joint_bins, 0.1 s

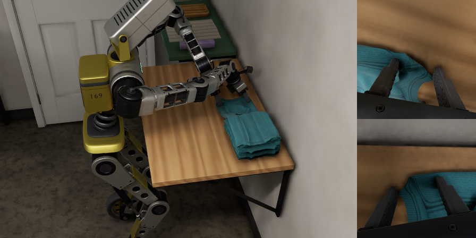R joints 77 -20 -95 33 -121 61 47, 601 126 18, 49 5 -87, 23 -97 7, 60. L joints 98 34 -120 109 65 -55 86, 472 120 17, 37 -7 -93, 1 100 -7, 53. Torso joints 379. Base. Camera 24 -1400 1186, 13 76 -63, 99 -17 0

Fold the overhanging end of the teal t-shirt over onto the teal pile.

128 128 128 128 128 128 128 139 128 128 128 128 128 128 128 121 128 128 128 128
